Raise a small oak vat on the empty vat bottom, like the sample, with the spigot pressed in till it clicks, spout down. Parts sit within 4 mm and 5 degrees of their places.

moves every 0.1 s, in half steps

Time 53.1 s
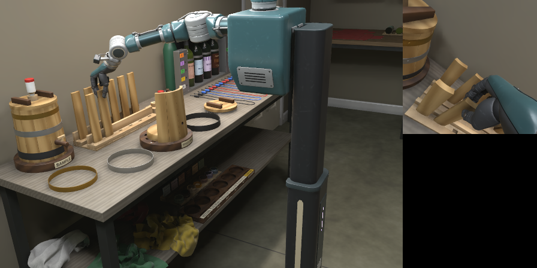C522 R392620663500600500414500552007t515535624i524556625m507556626r491540563l479540556e495554649

R503462497i498492497m499491496l500500498
R503440497r500500497l500500498
R508430492500506500500
R528440480500524500500r500500497l500501498
R550464470498542499500
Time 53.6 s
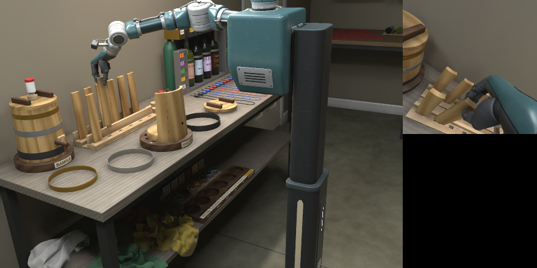C522 R396606661500600500421500562006t515534624i524556625m507556625r491540558l479540553e498544652

R566482466499554498500
R571492465499560498500r499501499l500501498e509466504
R571498463499564498500e503474497
R571500463499564498500e498482494
R570500461499564498500t502515495r500502499l500501499e494488491
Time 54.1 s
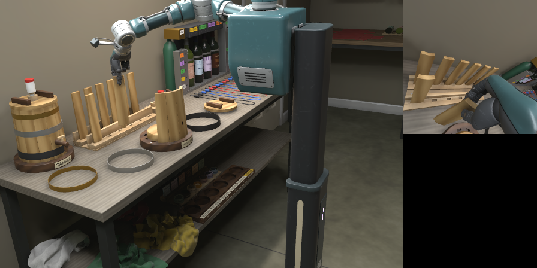C522 R415604653500600500467500594006t515534624i524556625m507556625r490541557l478541551e502535654

R572500460499564498500e491492490
R571500463499564498500
R571500463498564499500
R570500461497564497500
R569502463499562496500e491494490
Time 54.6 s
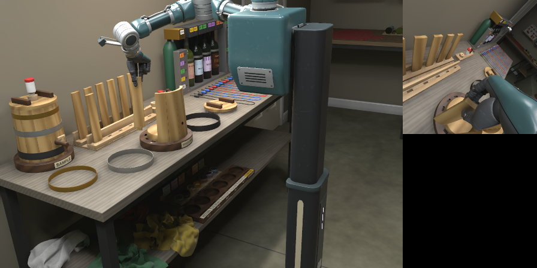C522 R434604644500600500525500597006t516534624i524556625m507556625r490542556l478542551e501534653

R563508465499558498500e493486489
R554516469499550498500e496486491
R534528481498532499500e494494491
R514534492e492506494
R505526497
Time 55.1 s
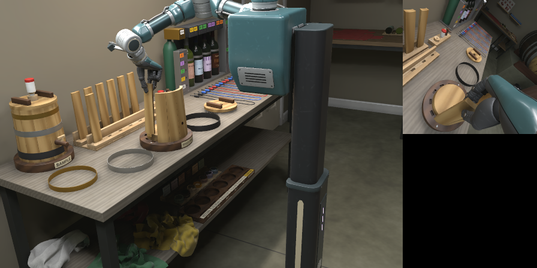C522 R444610640500600499553500585006t516534624i524556625m507556625r490542556l478542551e500532651

hold
hold
hold
R504502491503496497500
R509508485507494494500
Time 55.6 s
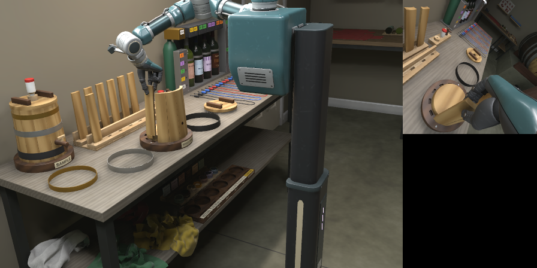C522 R445611639502600501551498586006t516534624i524556625m507556625r490542556l478542551e499532651

R507510488505494497500t501515495m499493497r500501499
R505508495
R504508499500500500500
R502508499
R501510498
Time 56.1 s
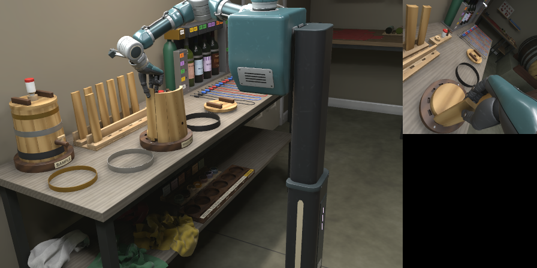C522 R445614639503600502550497587006t516534624i524556625m506556626r490543556l478542550e498534650

R501516496
R501520498
R501520498
R501512498
hold
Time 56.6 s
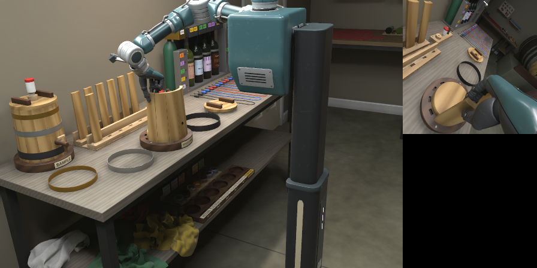C522 R446618639502600502550497587006t516534624i524556625m506556626r490543556l478542550e498536650

hold
R501500498t501512496i499494498m500494497
R501498498t500504499i500498499m500498499
Rt500499500i500501500m500501500
R501496496t500499500i500501500
R501482496t500498500i500502500m500502500
R501466496501500502500t500498500i500502500m500502500
R496446499501496502500t500495500i500507500m500507500r500499501l500499501
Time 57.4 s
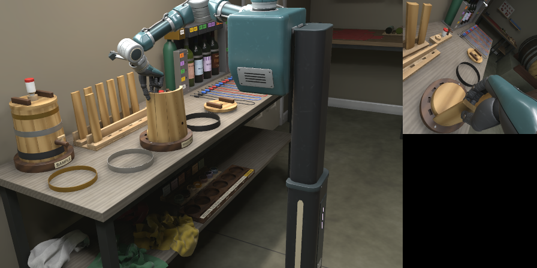C522 R445614639502600502550497587012t515531625i524559625m507558626r490543556l478542550e499535651

R485438500500488500500t500491500i500511500m500511500r500499502l501497503e507462496
R459456502500470500500t500494500r500498506l500499504e494472485
R432482508500450500500r500499504l501498504e487490483
R416498512500442500500r500497504l500499505e486504485
R415502514500438500500r500498503e486508487
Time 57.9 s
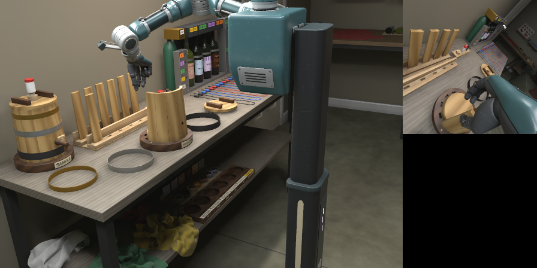C522 R432606641502600502519498598030t515524625i524569626m507569626r490540561l479539556e497529648

R417502514501438502500r500499503l500501503e489510490
R418500511501438502500l501500502e490516494
R418502511501438502500r500500502e490516494
R416504512499438502500r500500502
R415502514499438502500r500501501
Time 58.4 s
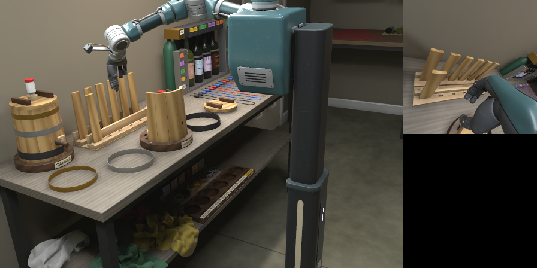C522 R409607645501600501462500593030t515524625i524569626m507569626r490539565l479539559e494533645

R417502514501438502500r500501501
R416502512501438502500
R418502511499440502500
R432502510499450504500
R450504507501462504500
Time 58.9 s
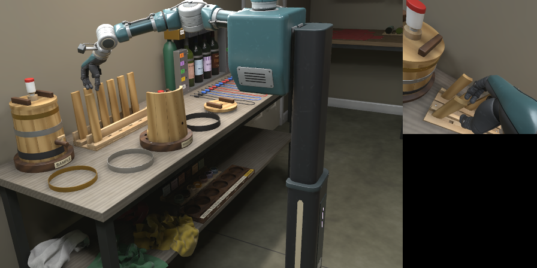C522 R387607648501600500420501560030t515524625i524570626m507569626r490540566l479539559e489543641

R474502503501478502500
hold
hold
hold
hold
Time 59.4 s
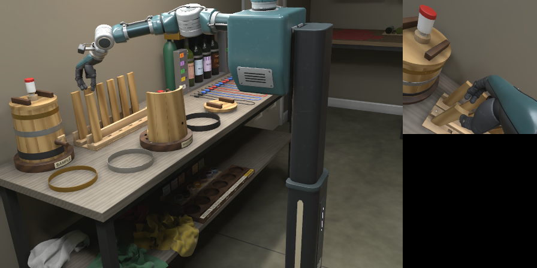C522 R383608649500600500414500552030t515524625i524570626m507569626r490540566l479539559e488546639

hold
R501514496
R501530498t500504500i500497500m500496500
R501540498t500506500i500494500m500494500e493522487
R501542498m500494500
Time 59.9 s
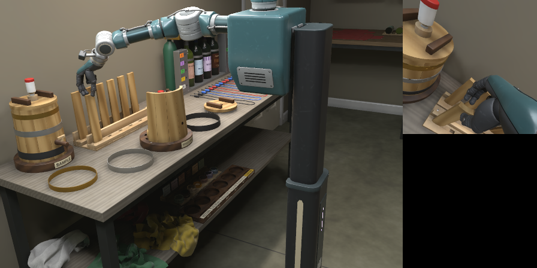C522 R383615649500600500414500552022t515528625i524566626m507565626r490540566l479539559e487549638

R503536495t500505500i500494500m500494500
R503530495t500505500i500494500m500494500
R503518497t500505500i500494500m500494500
Rt500505500i500494500m500494500
Rt500505500i500494500m500493500
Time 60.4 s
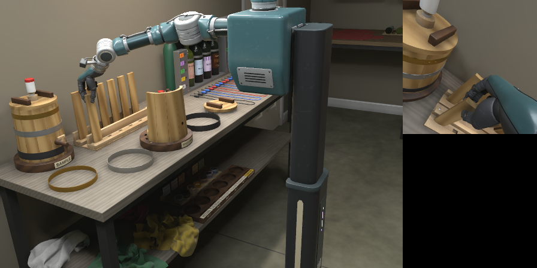C522 R383620649500600500414500552009t515533625i524558626m507557627r490540566l479539559e486553636

Rt500502499i500498499m500498499
R503498495t500508497i499497498m499496497r500500499
Rt501515495i498495498m499495496r500500497l500500498
Rt501517494i498493497m499493496l501500497
Rr500500497
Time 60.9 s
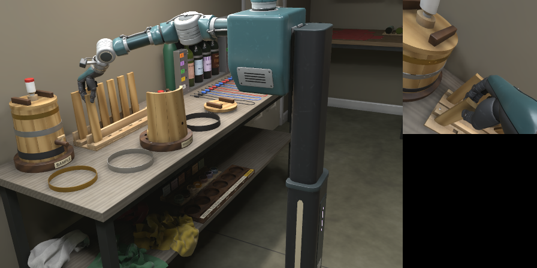C522 R383620649500600500414500552007t515535624i524557625m506556626r491540563l479539557e486553636

Rm500492496r500500497l501501497
hold
R503496497i499493498r499500497l500500498
R505496497r499500497l500500498
hold
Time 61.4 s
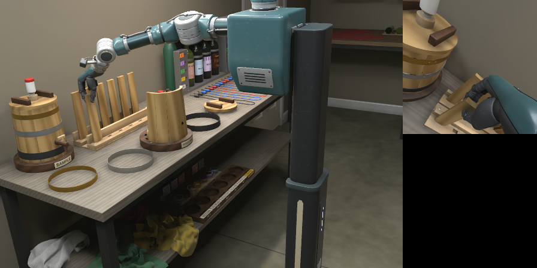C522 R383620649500600500414500552006t515535624i524557625m507556626r490540559l479539554e487553637

Rr500501498l500501498
hold
hold
R503480495t502515495r500501499l500501499
R503460495
R505440497
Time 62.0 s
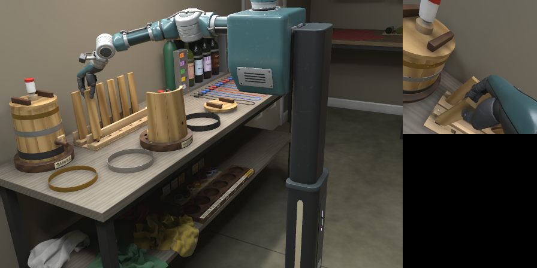C522 R383615649500600500414500552006t516535624i524557626m507556625r490541557l478541552e487550638

R510432497500506500500r500501499l500501499
R524442496500524500500e510454508
R542464493500542500500e508452508
R554482494500556500500
R559494495498562499500
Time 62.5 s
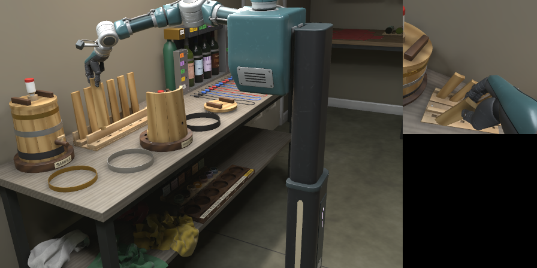C522 R393604649499600500437499577006t516535624i524557626m507556625r490542556l478542551e490538642

R561498494498564499500
R561500494499564498500
R561500494499564498500e493488487
R561500494499564496500
R560498493499564496500
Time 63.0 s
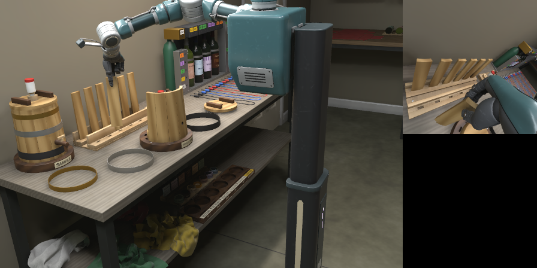C522 R409604649500600500491500600006t516535624i524557626m507556625r490542556l478542551e491534641

R560500493499564498500
R558500493499564498500
R559500495498564499500e495506495
R556500494498564499500
R556500494499564498500
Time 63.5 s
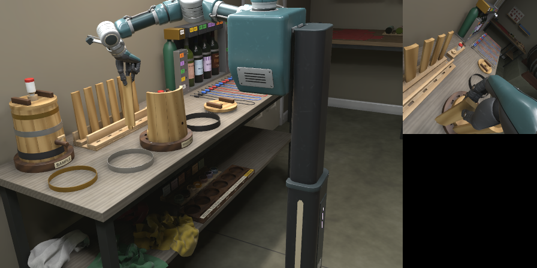C522 R424603648499600500549500587006t516535624i524557626m507556625r490542556l478542551e491534641

R556502494498564499500
R557502495498564499500
R555508496498560499500e508516516
R548516496499552498500e510512514
R530528496499532498500
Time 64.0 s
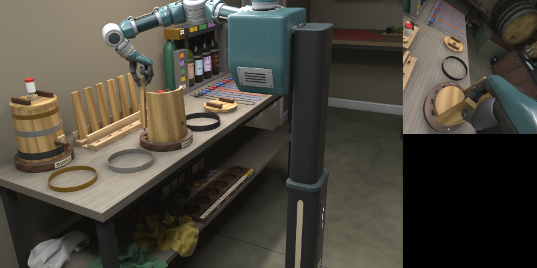C522 R438606648500600500586500551006t516535624i524557626m507556625r490542556l478542551e494537646

R511534495
R503524495
R501508496500500500500
hold
hold
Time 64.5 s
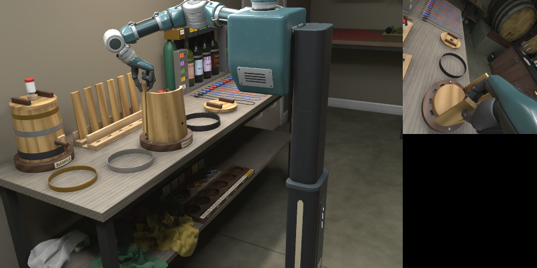C522 R438610648500600499587500549006t516535624i524557626m507556625r490542556l478542551e494540646

R503502489503500497500
R504508482507502496500
R502512485507502496500
R500510492
R501508498
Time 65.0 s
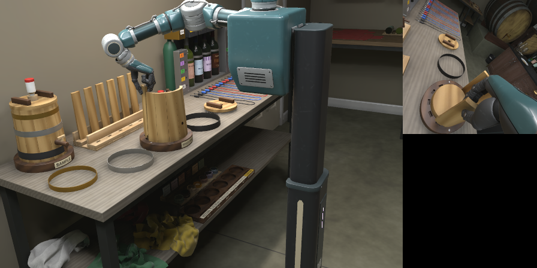C522 R438613646503600504588496548006t516535624i524557626m507556625r490542556l478542551e492542644

R504508499
R503512497
R503514495
R501518496
R503520497501500502500
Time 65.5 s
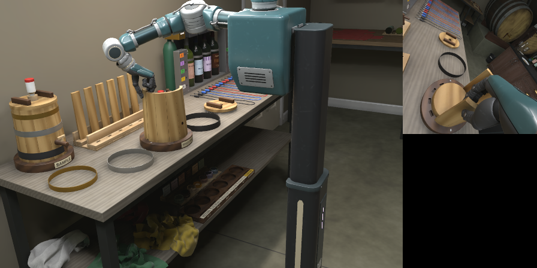C522 R439617646502600503588496548006t516535624i524557626m507556625r490542556l478542551e492544644

R503512497
hold
R501500498m498493497r499501500
hold
hold
hold
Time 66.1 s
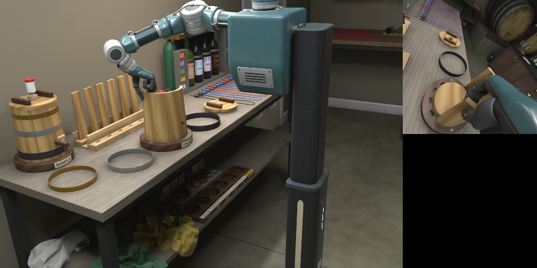C522 R439618646502600503588497548007t515535624i524557626m505556626r490543556l478542551e492545645

R501498498t501508498i499496499m500497499
R501496498t501500500i500499500m501500500
Rt500499500i500501500m500501500
R501494496t500499500i500502500m500502500
R501482496t500499500i500503500m500502500
R501464498t500498500i500503500m500503500
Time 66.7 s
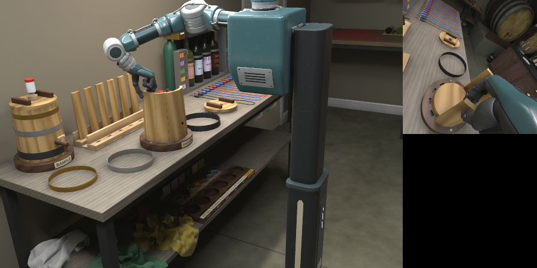C522 R439615646502600503588497548012t516532625i524560626m506559626r490543556l478542551e492544645

R501446502500496500500t500492500i500508500m500509500r500498503l500498503
R498438509500486500500t500492500i500509500m500510500r501497504l500499503e507464502
R494456526500466500500r500498506l501498506e512464507
R491482544500448500500l501500504e516474514
R489496553500440500500l500500503
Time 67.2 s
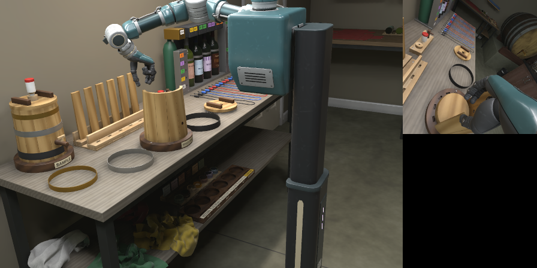C522 R437605654501600503570497571030t515524625i524569626m506569626r490540562l478540557e496535648

R488498555500438500500r500500502l500500502
R488498557502438499500r500500502
R488498555502436499500r500500502
R488498555500436500500r500500502l501500501e539486531
R488498555500436500500
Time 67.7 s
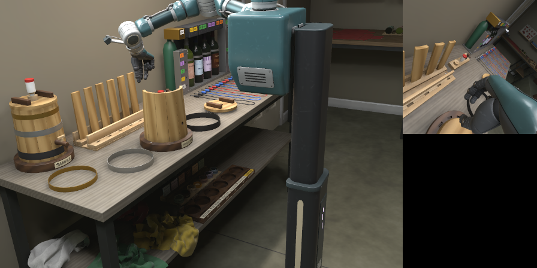C522 R433605670500600502518498598030t515524625i524569626m506569626r490540565l479540559e506531656

R488496555500436500500l500499501
R488496557500438500500l500499501
R488498557500438500500e550504532
R488500555501436502500e545508530
R488498555501436502500e544514528
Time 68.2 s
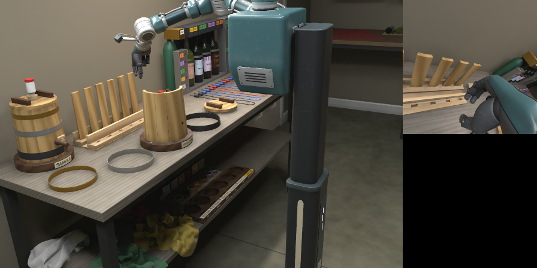C522 R429606686500600501459499591030t515524625i524569626m506569626r490540566l478539560e518531665

R488498557500438500500e537520523
R488498557500438500500
R488500555500440500500
R490498548501448502500
R493498537501458502500
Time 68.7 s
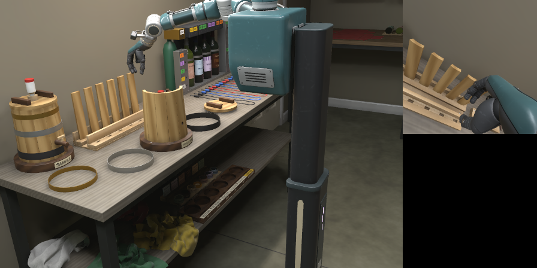C522 R425605700500600500418500557030t515524625i524569626m506569626r490540566l478539560e526538670

R498498517501476502500
R501500502
hold
R501498496
hold
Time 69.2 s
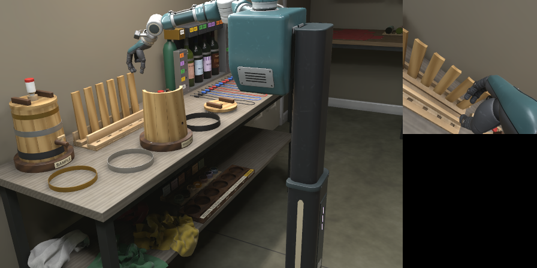C522 R425605702499600500414499552030t515524625i524569626m506569626r490540566l478539560e526540671

B506496500
B516489499
B527482498
B535477498
B539474499
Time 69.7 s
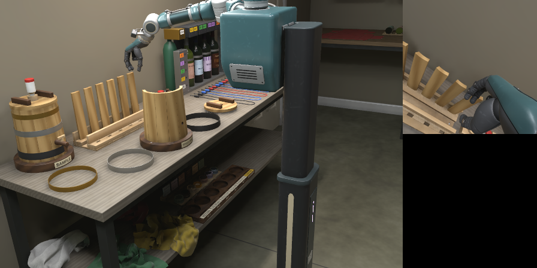C522 R419606716499600500415499552030t515524625i524569626m506569626r490540566l478539560e521541682

B539474499
B535476498
B528481498
B519488499
B508495500
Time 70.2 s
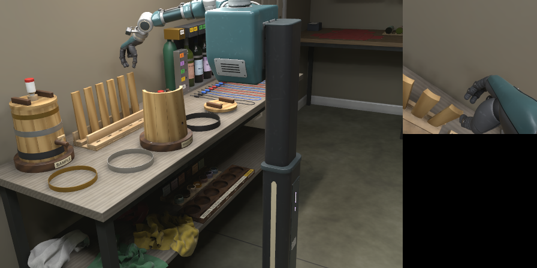C522 R412606734499600500415500553030t515524625i524569626m506569626r490540566l478539560e513540701

hold
hold
hold
hold
hold
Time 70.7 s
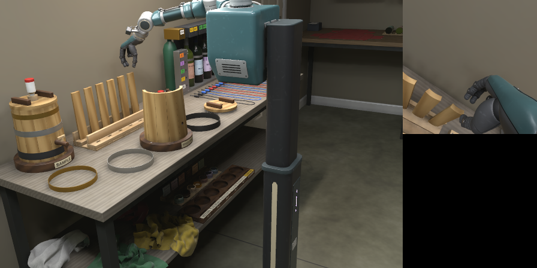C522 R412605733499600500415499553030t515524625i524569626m506569626r490540566l478539560e513540701

hold
hold
hold
hold
R500516492
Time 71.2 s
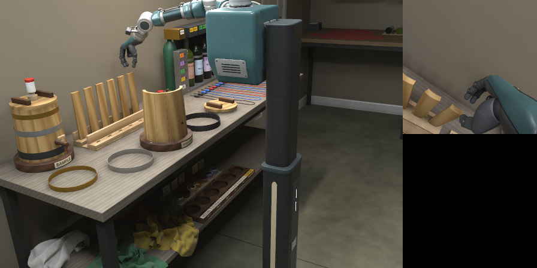C522 R412606733499600500415499553030t515524625i524569626m506569626r490540566l478539560e513540701

R499534488500498500500t500504500i500495500m500496500
R499548488t500506500i500493500m500494500
R499548490i500493499m500494499
R500544494t499505499i500493499m500493499
R501536496t499505500i500494500m500494500
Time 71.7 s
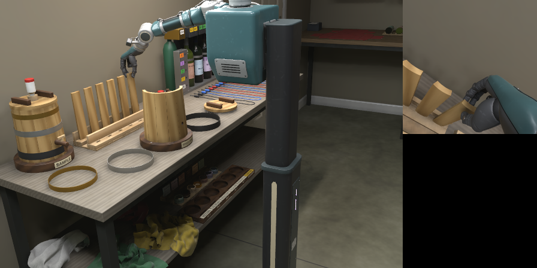C522 R411618732499600500414500552015t515531624i524560625m506561625r490540566l478539560e511546701

R501520496m500495500
Rt500504500i500495500m500495500
Rt500501500i500494500m500494500
R503498495t500502499i499498499m500499499
Rt501509497i499497498m500498498r500500499l500500499
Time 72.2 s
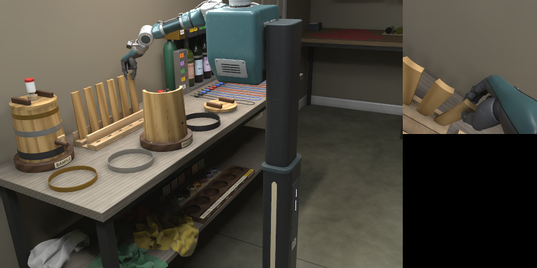C522 R411620731499600500414499552009t514532625i524555626m506556626r490540566l478539560e511548701

Rt502516495i498496497m500497497r500500497l501500497
Rt502517495i498494498m500494497
Ri498493498r500500497l501501497
Rt502514496m499493497r500500497l501501497
Ri499492497
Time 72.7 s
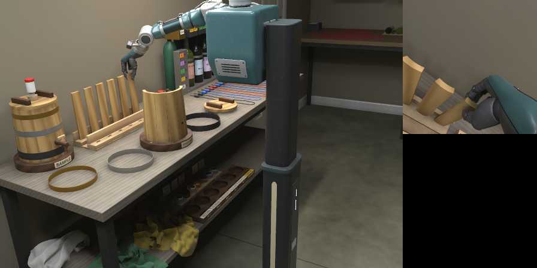C522 R411620731499600500414499552007t515535624i523556626m506557625r490540561l479540555e511548701

R501498496r500500497l500500498
R499498496
Rr500501497l500500498
R500498494
hold
Rt501514495r500501499l500501499
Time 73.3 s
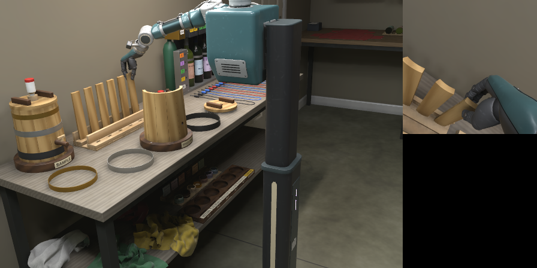C522 R411620731499600500414499552007t515535624i524556626m506557625r490541558l479540552e511548701

R501488498
R501472498e498486499
R503450495r500501499l500501499
R506430490500498500500
R521432476500490500500
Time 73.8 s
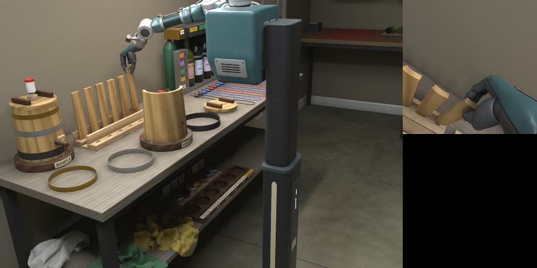C522 R411611731499600500414499551007t514535624i524556625m506557625r490542556l478542551e512543701

R546454449502478499500r499501499
R566476429501470498500e580478520
R575488422499466498500e579488518
R576496420499464498500e583500516
R574500419500464500500e582506512
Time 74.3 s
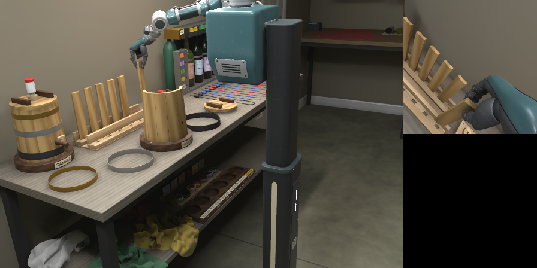C522 R428604714500600501404500527007t514535624i524556625m506557625r490543556l478542551e533538706

R573500417500464500500e576508507
R574500419499464498500e573510504
R576500418499464498500e570510500
R574498419499462498500
R574500419498462499500
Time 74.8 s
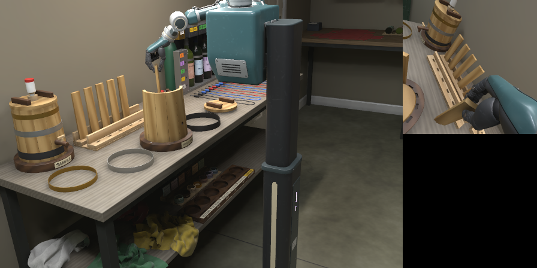C522 R449603693499600501400499493007t514535624i524556625m506557625r490543556l478542551e553540707

R576500418498462499500
R576500418499462498500
R576500418499462498500
R569504424499466498500
R559512433499470498500
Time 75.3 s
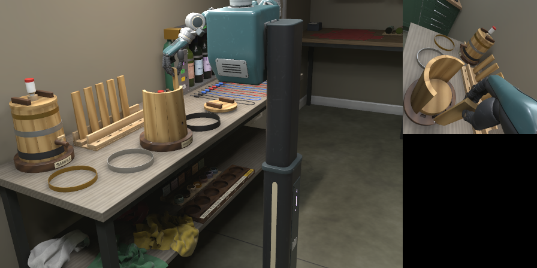C522 R469603673499600501408500460007t514535624i524556625m506557625r490543556l478542551e569545705

R541524452499478498500
R518536475
R504532491
hold
R501502496
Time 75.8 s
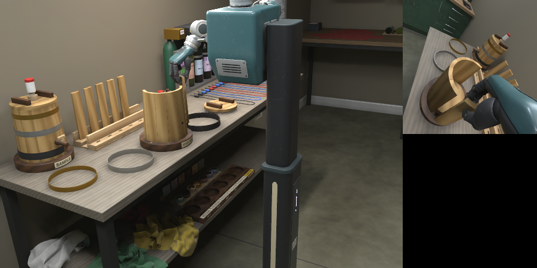C522 R474610667500600500413500451007t514535624i524556625m506557625r490543556l478542551e571547704

hold
hold
hold
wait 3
R499500496
hold
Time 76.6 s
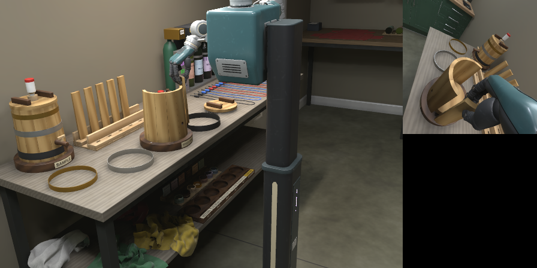C522 R474610667500600500413500451007t514535624i524556625m506557625r490543556l478542551e571547704

hold
hold
R495494489e496490501
R491490482500502500500
R491494482498502499500
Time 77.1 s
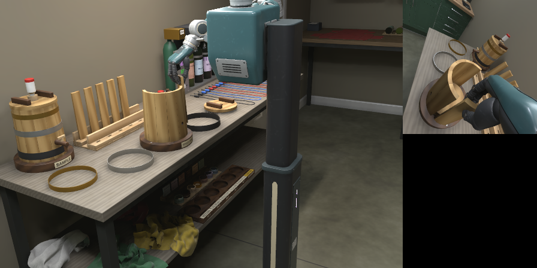C522 R473609665500600500412500452007t514535624i524556625m506557625r490543556l478542551e569546705

R496504486
R500504492
hold
hold
hold
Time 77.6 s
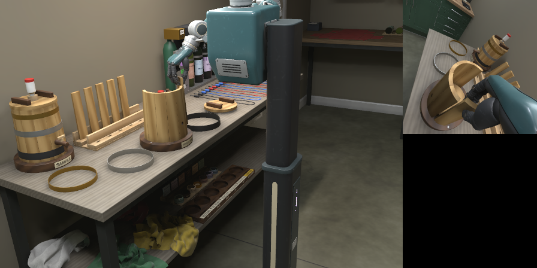C522 R473610664501600499412500452007t514535624i524556625m506557625r490543556l478542551e568545705

R498508494499506502500
R497516495497510505500
R498516494
R500514494
R500516494
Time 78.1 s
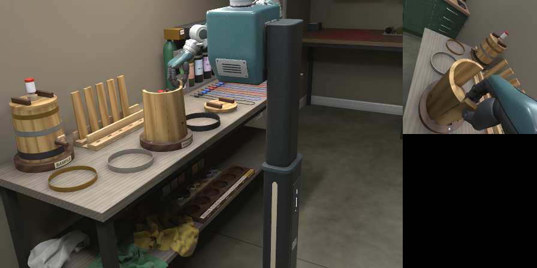C522 R472614663499600498410498456007t514535624i524556625m506557625r490543556l478542551e568547705

R499518496500500500500
R499520496
R501520496502500499500
R501512496
hold
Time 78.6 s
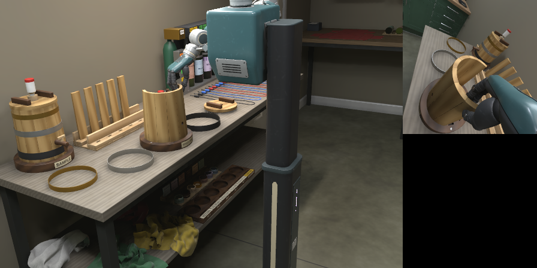C522 R472618663499600498410498456006t514535624i524556625m506557625r490543556l478542551e566547706

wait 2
R501502498t501507498i499497499m500496498
R501500498t500499500i500499500m500499500
Ri500501500m500501500
R501498498t500499500i500502500m500502500
R501484496t500499500i500503500m500503500
R499466496t500498500i500503500m500503500
